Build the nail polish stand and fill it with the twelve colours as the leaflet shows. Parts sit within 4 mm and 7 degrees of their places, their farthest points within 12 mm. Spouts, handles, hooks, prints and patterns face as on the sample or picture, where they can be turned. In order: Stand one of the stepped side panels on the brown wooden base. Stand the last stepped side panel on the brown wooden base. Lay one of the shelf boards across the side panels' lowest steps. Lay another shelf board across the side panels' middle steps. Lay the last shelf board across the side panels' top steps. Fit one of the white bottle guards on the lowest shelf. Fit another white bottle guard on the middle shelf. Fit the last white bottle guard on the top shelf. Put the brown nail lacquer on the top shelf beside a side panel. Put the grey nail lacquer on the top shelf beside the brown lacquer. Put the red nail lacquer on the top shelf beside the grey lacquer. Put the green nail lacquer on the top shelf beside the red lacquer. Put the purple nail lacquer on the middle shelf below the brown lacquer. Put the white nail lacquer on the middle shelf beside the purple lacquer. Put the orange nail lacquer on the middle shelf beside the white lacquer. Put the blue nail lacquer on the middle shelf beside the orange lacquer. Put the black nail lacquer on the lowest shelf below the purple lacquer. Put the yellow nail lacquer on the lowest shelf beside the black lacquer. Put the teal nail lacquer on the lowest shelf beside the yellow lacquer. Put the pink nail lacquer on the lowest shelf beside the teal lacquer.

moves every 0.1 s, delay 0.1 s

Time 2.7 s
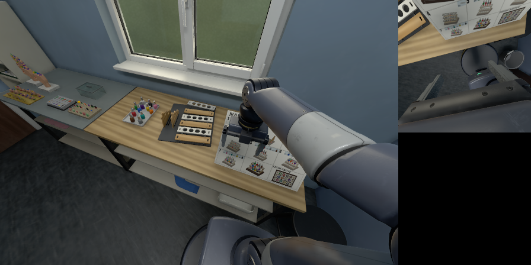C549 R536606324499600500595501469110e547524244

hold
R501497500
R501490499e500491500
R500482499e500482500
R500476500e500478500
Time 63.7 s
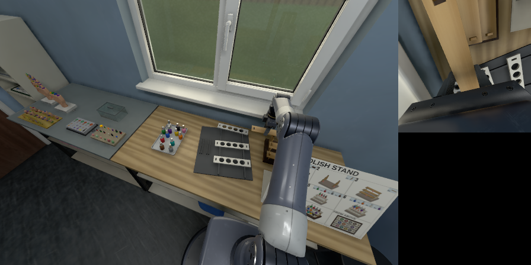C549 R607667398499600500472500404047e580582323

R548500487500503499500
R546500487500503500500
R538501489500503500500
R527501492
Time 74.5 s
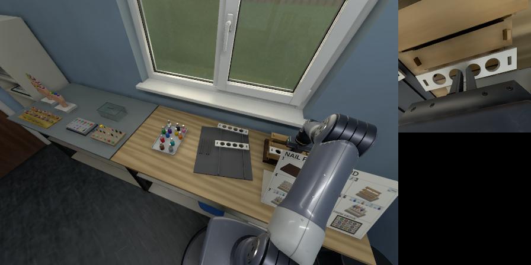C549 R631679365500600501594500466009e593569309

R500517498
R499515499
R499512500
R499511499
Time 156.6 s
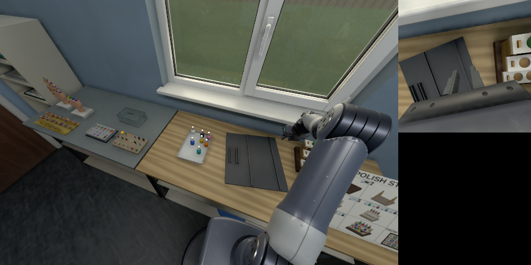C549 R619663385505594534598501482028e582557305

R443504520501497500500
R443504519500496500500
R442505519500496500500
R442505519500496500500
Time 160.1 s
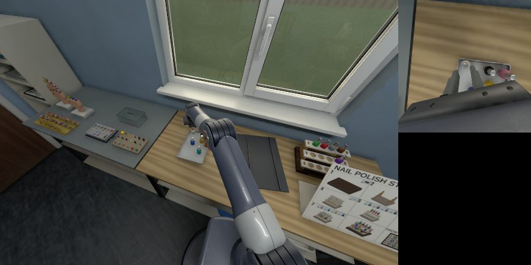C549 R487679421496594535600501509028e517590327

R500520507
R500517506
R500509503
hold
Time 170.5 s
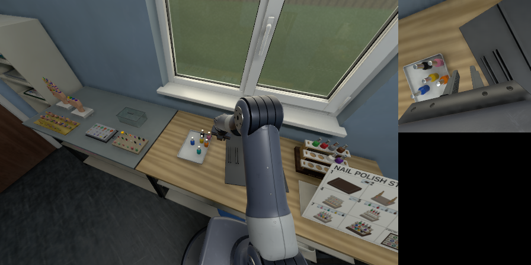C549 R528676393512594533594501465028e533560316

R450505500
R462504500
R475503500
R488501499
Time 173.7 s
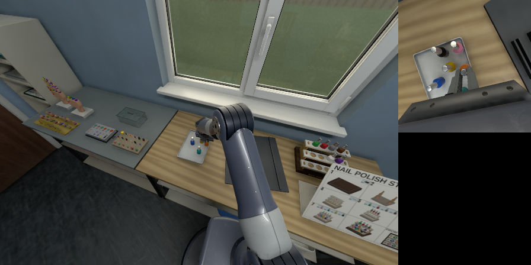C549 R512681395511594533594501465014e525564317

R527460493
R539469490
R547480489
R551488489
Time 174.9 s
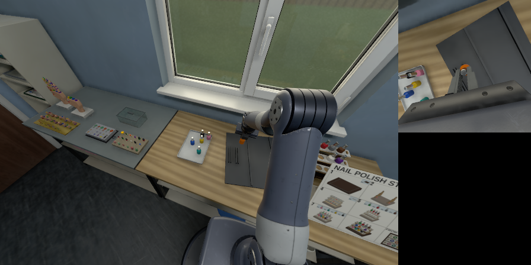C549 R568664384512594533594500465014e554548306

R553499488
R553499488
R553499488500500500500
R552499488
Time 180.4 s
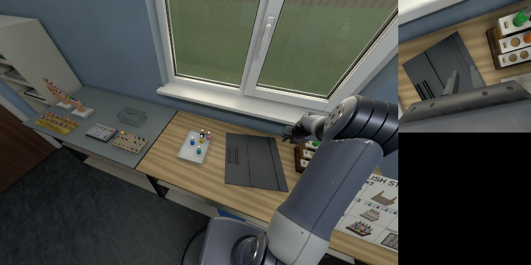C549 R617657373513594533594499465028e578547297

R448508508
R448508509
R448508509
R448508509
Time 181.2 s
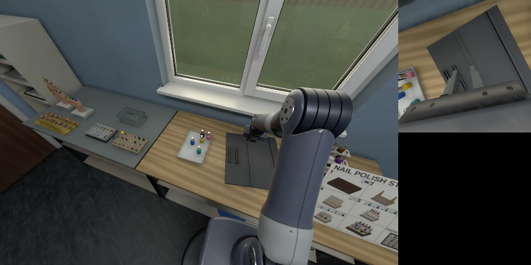C549 R572664381513594533594499465028e556547305

R447508509
R449508509
R449507509
R448508509
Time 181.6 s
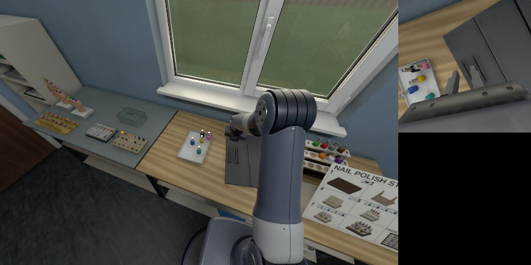C549 R549668385512594532594500465028e544550309

R449508509
R448508509
R448507509
R448507509
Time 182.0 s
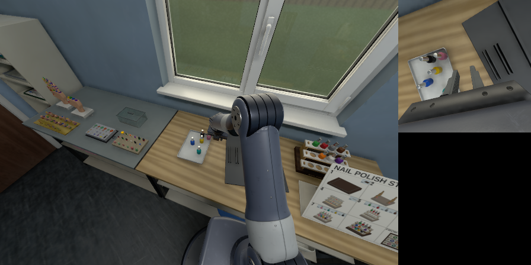C549 R526672389512594532594500465028e532556313

R449508509
R450508509
R451507509
R455507508
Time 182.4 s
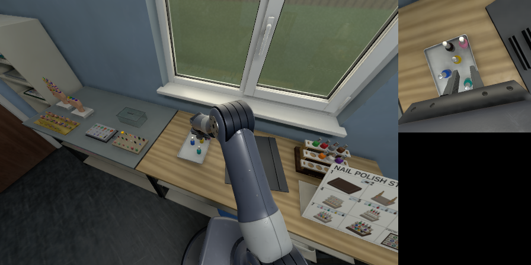C549 R503676393512594532594500465028e519564315

R465505506
R477503504
R489501501
hold
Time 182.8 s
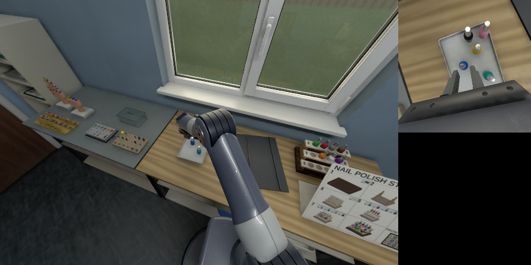C549 R486679396512594532594500465028e511573317

R500499499
hold
R501500500
R503508502
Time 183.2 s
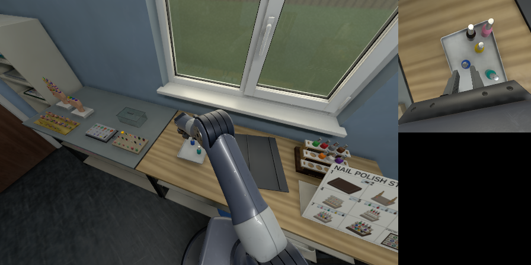C549 R486679396512594532594500465028e511573317

R504516505
R504519507
R503516506
R501509503
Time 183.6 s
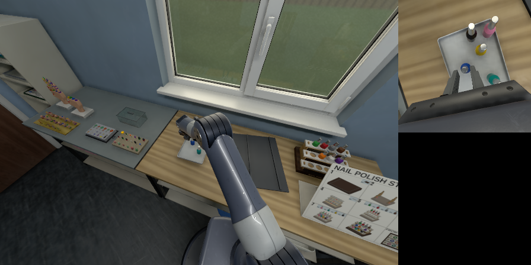C549 R487686399512594532594500465028e510579320

R501502500
hold
hold
R500499499
R500499499500500500481
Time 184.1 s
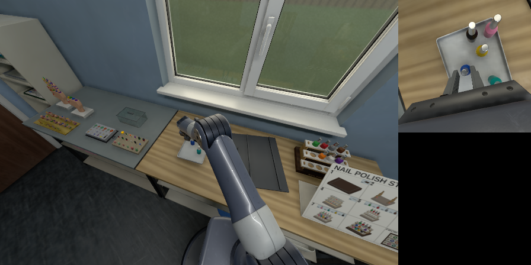C549 R487687399512594532594500465028e510580320

hold
hold
hold
hold
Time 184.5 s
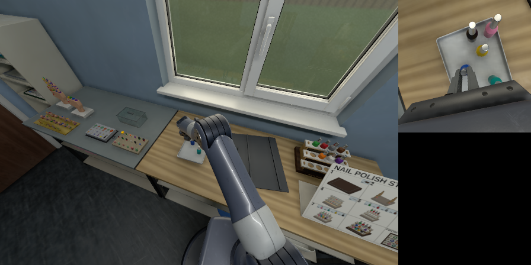C549 R487687399512594532594500465014e510580320

hold
R501493499
R501483499
R504470498
R511459497
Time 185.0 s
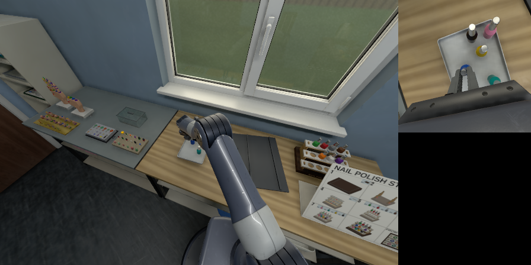C549 R487684399512594532594500465014e511578320

R522457495
R535463492
R544474490
R551484489
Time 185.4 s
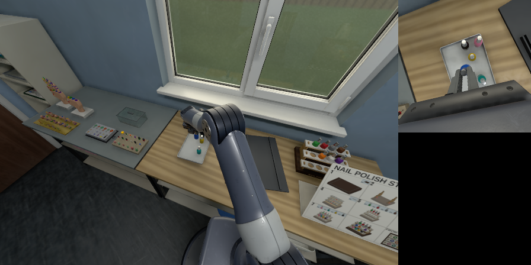C549 R496668398512594532594500466014e518564314

R553493489500500500500
R553497489
R553499488
R553499488
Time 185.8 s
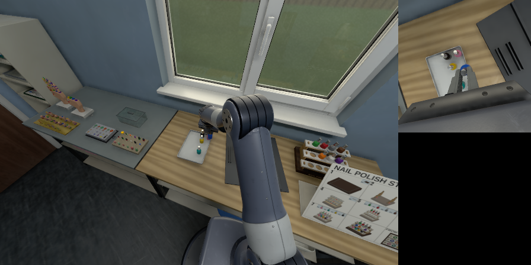C549 R521663393511594533594501466014e532553310

R554499488
R554499489
R554499489
R554499488
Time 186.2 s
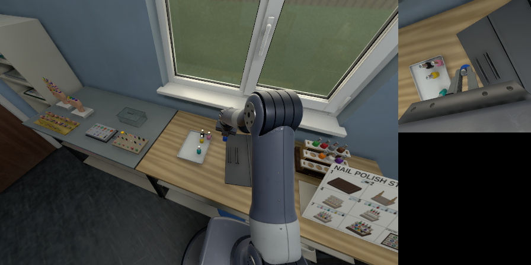C549 R545663389511594533594501466014e544549308

R554499488
R554499488
R554500488
R553500489
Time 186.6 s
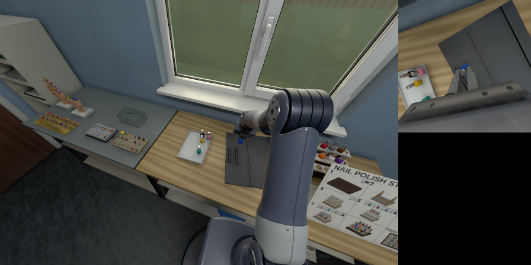C549 R565663385511594533594501466014e553548306

R553499489
R553499489
R553499488
R553499488
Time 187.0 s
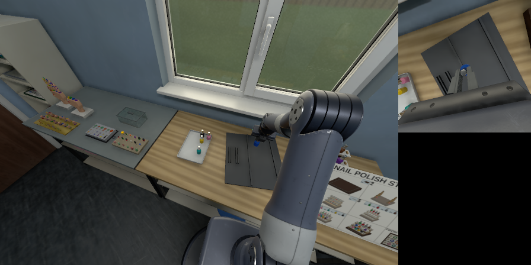C549 R588664381511594533594501466014e565548304

R553499489
R553499489
R553499489
R553500488
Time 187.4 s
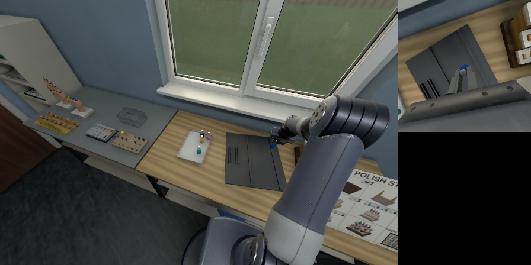C549 R615664376511594533594501466014e580552301

R553499489
R552499489
R553499488
R553499488
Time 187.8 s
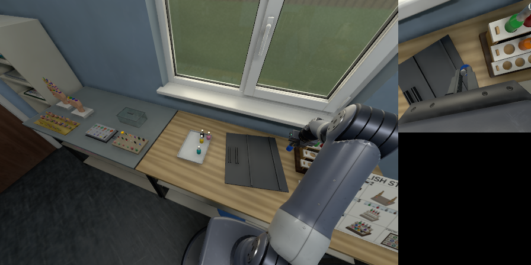C549 R635664373511594533594501466014e589556300

R552499489
R550500490
R541500491
R530499493
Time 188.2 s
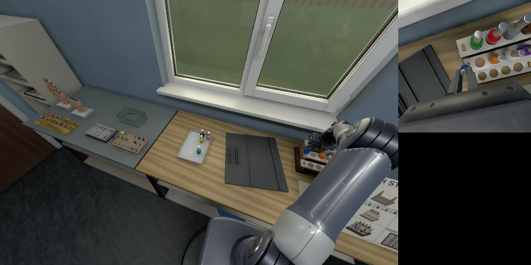C549 R660664368511594533594501466014e602566297

R518498496
hold
R500499499
hold
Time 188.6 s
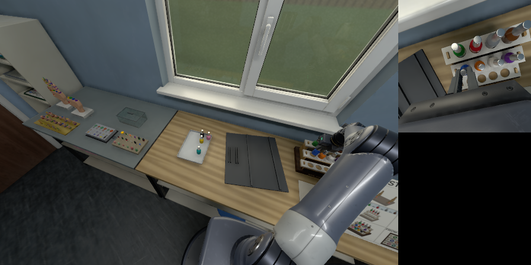C549 R667664367512594533594500466014e605568297

hold
R499505499
R499510499501500501500
R499512499
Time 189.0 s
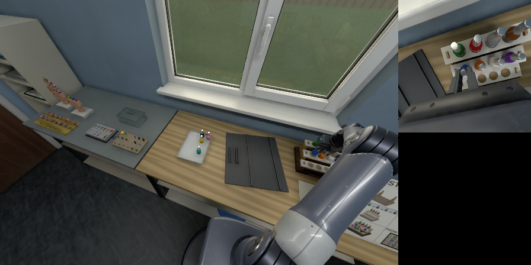C549 R666666367511594533594501466014e605569297

R500509499
R500505499
R500501499500500500514
R499501499
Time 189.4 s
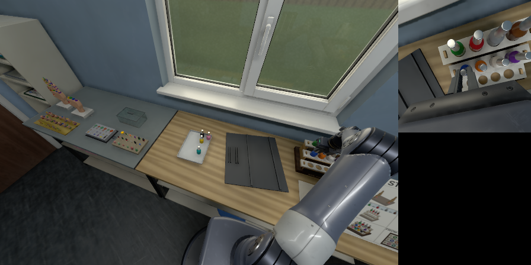C549 R667669367511594534594502466019e606571298

hold
hold
R500497499
R500488499
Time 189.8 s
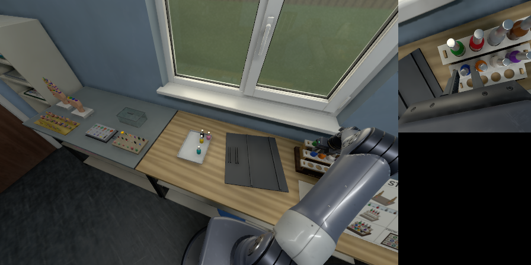C549 R666669367511594534594502466028e606571298

R498479500
R489475502
R479476505
R465483509
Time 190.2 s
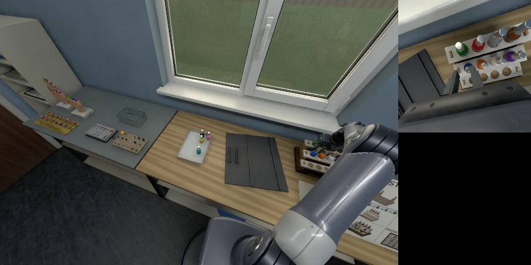C549 R664661367511594534594502466028e604567296

R454491513
R448498515
R447502515
R448505514
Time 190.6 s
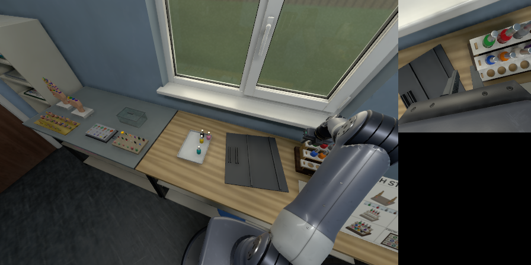C549 R641658374511594533594501466028e591556299

R448505514
R449505514
R449505514500500500500
R449505514
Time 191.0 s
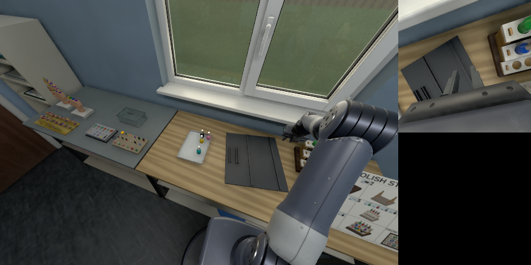C549 R622661379511594533594501465028e583554302

R449505515
R449506514
R448506514
R449505514
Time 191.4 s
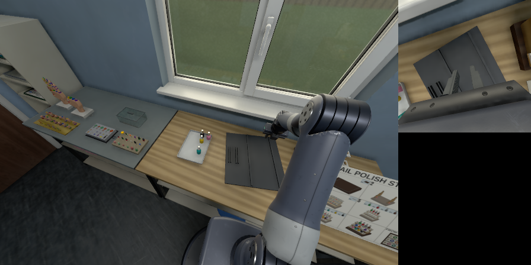C549 R599664386511594533594501465028e572552306

R448505515
R449505514
R449505514
R449505515
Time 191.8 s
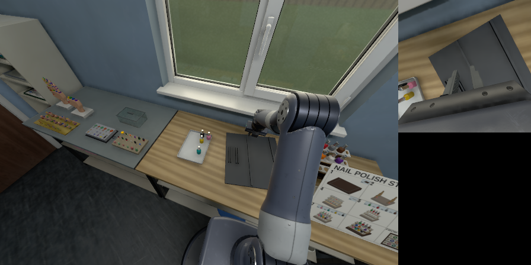C549 R574666393511594533594501465028e558554311

R449505515
R449505514
R450505514500500500500
R449505514
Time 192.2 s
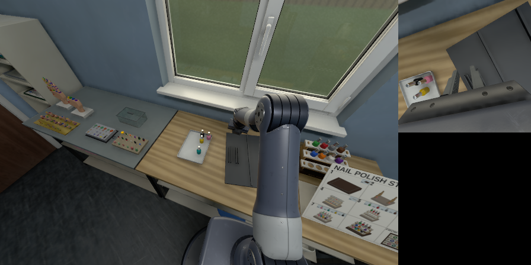C549 R551669399511594533594501465028e546558316

R450505515
R450505514
R449505514
R449505514
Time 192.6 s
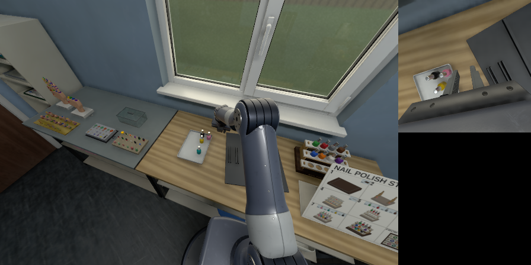C549 R532671405512594532594500465028e537563319

R450506514
R453507514
R458509512
R468511509
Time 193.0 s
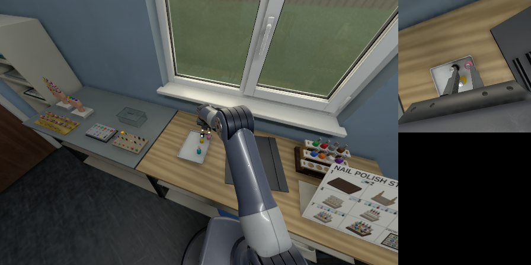C549 R508675412512594532594500465028e523576323

R481510505
R492505502
R498501500
R500499499
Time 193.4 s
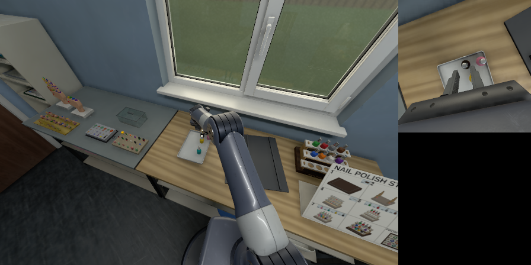C549 R503678413511594532594501465028e520580325

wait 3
R502498499
hold
R502499499
hold
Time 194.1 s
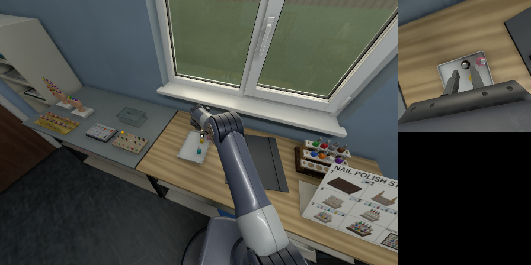C549 R503678413511594533594501465028e520580325

hold
hold
R502508501
R503517504
R503520506
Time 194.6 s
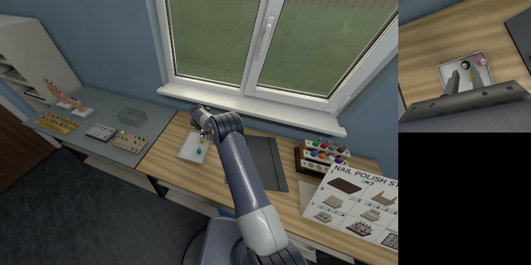C549 R503680414511594533594501465028e521581325

R503516506
R502509503
hold
hold
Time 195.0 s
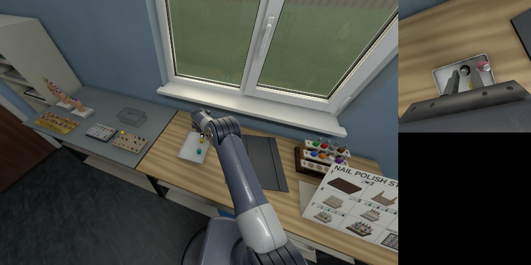C549 R504687416511594532594501465028e521588328

R500499498500500500481
hold
hold
hold
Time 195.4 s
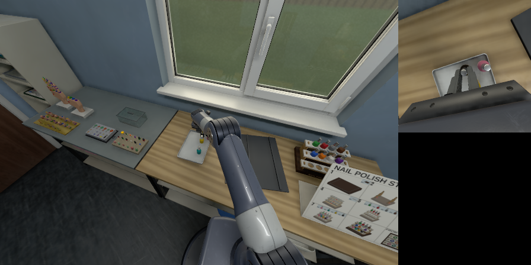C549 R504687416511594532594501465015e521588328

R501497499
R501488499
R501476499501500500495
R504463497
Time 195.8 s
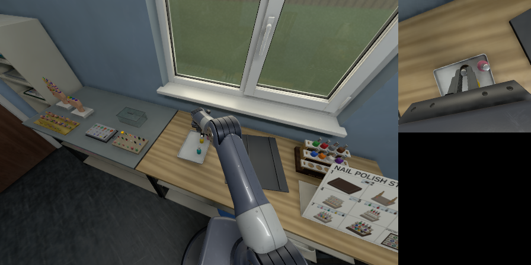C549 R504683416511594533594501465014e521585327

R509454494500501500500
R519454488499503500500
R528460482500504500500
R538472477500505500500
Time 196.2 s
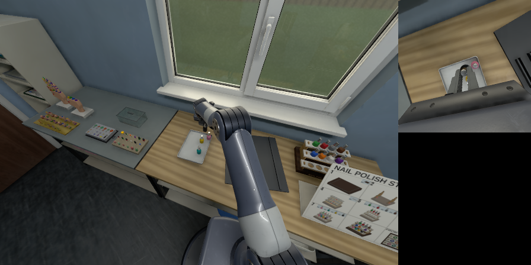C549 R510666413512594532593501463014e524573322

R544484474500506500500
R547494472500507500500
R547499471499507500500
R547502471499507499500
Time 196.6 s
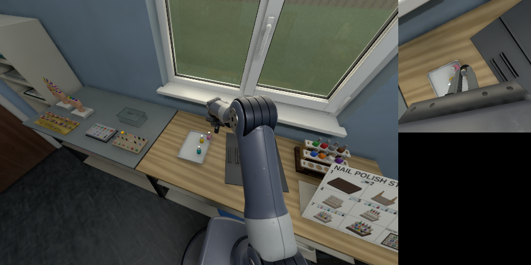C549 R529660402515594532589501455014e533559315

R548503472500507499500
R547503473500507500500
R549502472500507500500
R548502473500507500500
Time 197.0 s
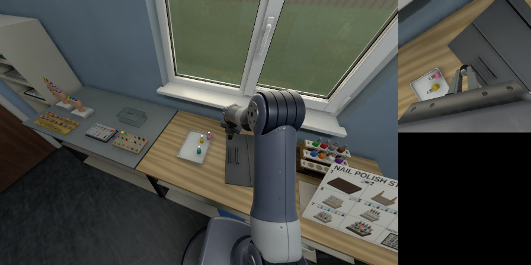C549 R550662391518594529584501446014e542552310

R549503474500507500500
R549503475500506500500
R549503475500506500500
R549503476500507500500
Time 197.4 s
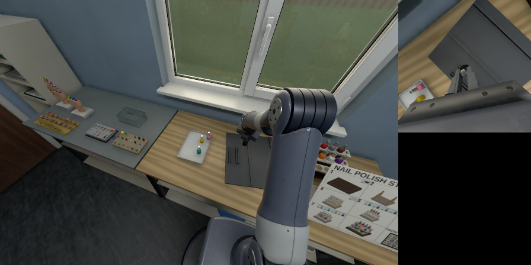C549 R574664379521594528577501437014e555547305

R550502477500507499500
R550502478500507499500
R550503478500507500500
R550503479500507500500
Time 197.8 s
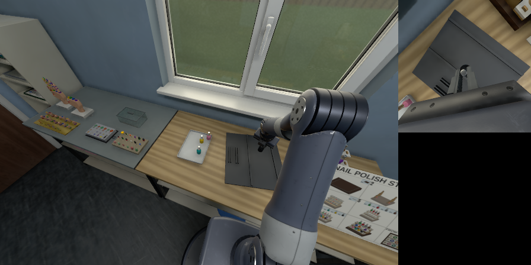C549 R593665371524594525571501430014e562546302

R551503479499507500500
R551503481500507500500
R551503482500507499500
R551502482500507499500
